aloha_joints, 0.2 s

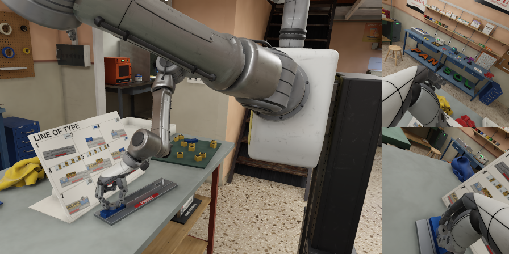R joints 91 18 -124 105 22 -48 120, 542 112 42, 0 0 -100, 87 50 0, 17, tips 16 34 134, 26 68 135, 6 66 134, -11 44 69. L joints 97 72 -51 117 -107 78 -49, 583 102 587, 43 -70 -57, -80 -59 11, 104, tips 9 10 133, 25 -112 135, 6 -113 135, -11 -113 131. Torso joints 836. Base. Camera 59 791 542, 30 -91 -27, -94 -33 4
[1.698, 1.252, -0.896, 2.040, -1.869, 1.364, -0.859, 1.00, 0.009, 0.010, 0.133, 0.025, -0.112, 0.135, 0.006, -0.113, 0.135, -0.011, -0.113, 0.131, 1.593, 0.309, -2.161, 1.825, 0.381, -0.843, 2.100, 0.16, 0.016, 0.034, 0.134, 0.026, 0.068, 0.135, 0.006, 0.066, 0.134, -0.011, 0.044, 0.069, 0.836, 0.000, 0.000, 0.000]

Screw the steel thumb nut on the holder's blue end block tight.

[1.697, 1.254, -0.896, 2.041, -1.868, 1.363, -0.860, 1.00, 0.009, 0.010, 0.133, 0.025, -0.112, 0.135, 0.006, -0.113, 0.135, -0.011, -0.113, 0.131, 1.592, 0.298, -2.152, 1.828, 0.411, -0.882, 2.121, 0.02, 0.019, 0.067, 0.120, 0.023, 0.050, 0.129, 0.006, 0.053, 0.128, -0.011, 0.044, 0.066, 0.836, 0.000, 0.000, 0.000]
